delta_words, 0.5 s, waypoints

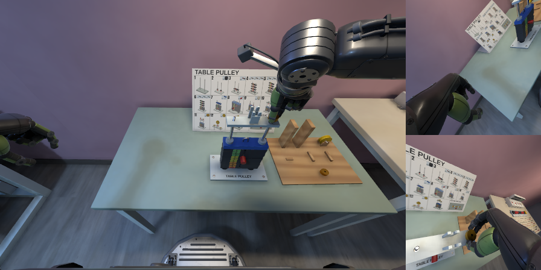R 201 283 324, -1 100 -1, 63 1 78, 20, tips 13 28 124, 24 64 125, 6 64 125, -10 41 57, -21 41 52. L -395 307 213, 1 100 0, -43 1 -90, 23, tips 15 -20 125, 15 -74 125, 6 -43 74, -10 -40 66, -21 -39 60. Base. Head 0 49. Camera 583, 0 75 66, 100 0 0

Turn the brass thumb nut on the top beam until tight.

R left 1 down 2 away 2 ccw 14 open 13t500495500i500506500m500508500r500500503l500499504 L away 1 close 1t500500500i500500500m500500500r500500499l500500500 B500500500
